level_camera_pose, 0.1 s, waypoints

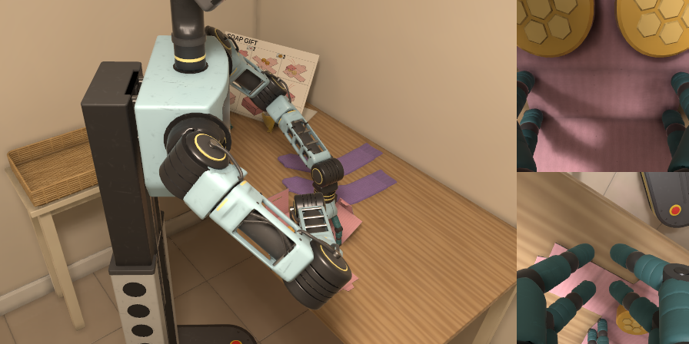R 166 969 858, 13 99 2, -92 12 37, 12, tips 19 -14 131, 19 14 131, -19 13 131, -19 -14 131. L 205 1019 1052, 0 100 0, -61 0 79, 110, tips 19 63 131, 19 -63 131, -19 -63 131, -19 63 131. Base. Camera 1032, 2 61 80, 100 -3 0
R541742464513599502408512537012t500500500i500500500m500500500r500500500 L551755513500600500439500579110t500500500i500500500m500500500r500500500 B500500500

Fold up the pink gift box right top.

R555743461507599512437495578012m500501500 L551756513500600500439500579096t500497501i500502501m500502501r500495501
